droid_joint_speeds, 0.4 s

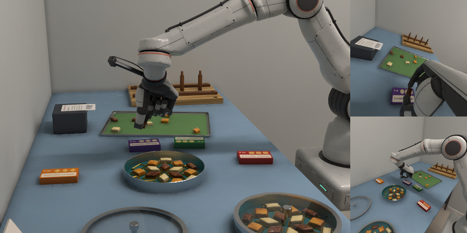R joints -3 28 87 -67 91 106, 672 -120 78, 21 -9 -97, -38 -93 0, 15, tips 24 40 155, 25 88 157, 9 63 92, -15 60 82, -31 59 74. Torso joints 377. Base. Camera 777 1225 526, -14 -94 -30, -99 15 0

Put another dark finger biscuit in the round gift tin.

[-0.35, 0.38, -0.56, -0.11, 0.73, 0.10, 1.00, 0.000, 0.000, 0.000, 0.000, 0.000, 0.000, 0.000, 0.000, 0.000, 0.000, 0.000, 0.000, 0.000, 0.000, 0.000, 0.000, 0.000, 0.000, 0.000]
